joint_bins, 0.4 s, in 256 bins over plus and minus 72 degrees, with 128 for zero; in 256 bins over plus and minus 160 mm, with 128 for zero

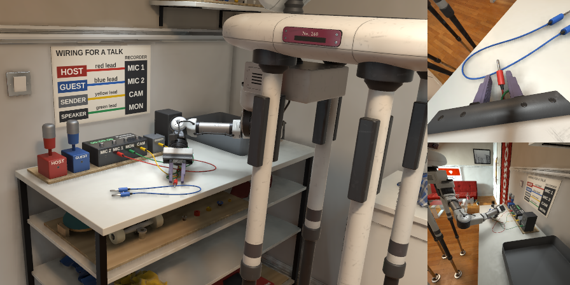R joints 67 72 -97 103 -64 94 -98, 599 -1 18, -50 50 -70, 70 71 0, 32. Torso joints 635. Base. Camera -467 974 600, 65 -71 -29, -73 -69 5

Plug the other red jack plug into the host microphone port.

128 128 128 127 128 128 127 0 128 128 128 128
